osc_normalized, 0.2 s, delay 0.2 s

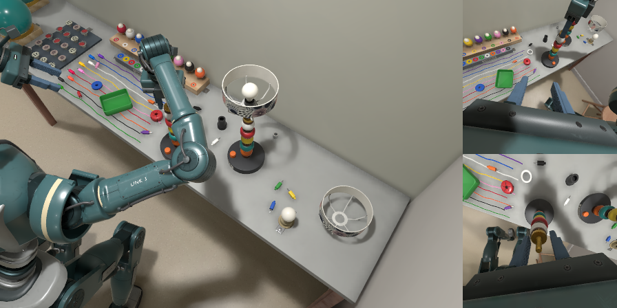R 420 -323 237, 0 0 -100, 22 -97 0, 39. L 356 -30 327, 33 -63 -71, -89 -46 0, 47. Base. Camera -169 -676 1026, 51 14 -85, 26 -97 -1

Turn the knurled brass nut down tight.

[0.000, 0.000, 0.000, -0.004, 0.012, 0.654, 0.29, 0.000, 0.000, 0.000, 0.000, 0.000, 0.000, 0.14, 0.000, 0.000, 0.000]
